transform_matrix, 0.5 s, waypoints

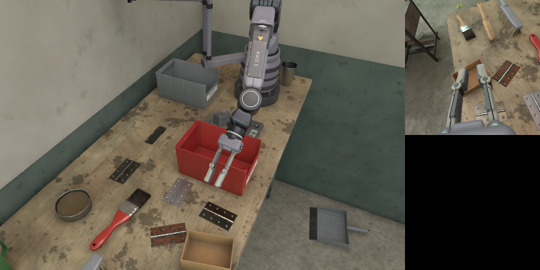R 584 -426 231, 52 -63 -58, -76 -65 3, 14. Camera 1002 -596 763, -71 24 -66, 32 95 0
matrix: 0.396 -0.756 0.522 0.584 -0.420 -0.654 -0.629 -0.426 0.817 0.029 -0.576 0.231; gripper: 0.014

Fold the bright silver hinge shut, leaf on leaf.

matrix: 0.452 -0.656 0.605 0.632 -0.394 -0.755 -0.524 -0.414 0.800 -0.001 -0.600 0.125; gripper: 0.000
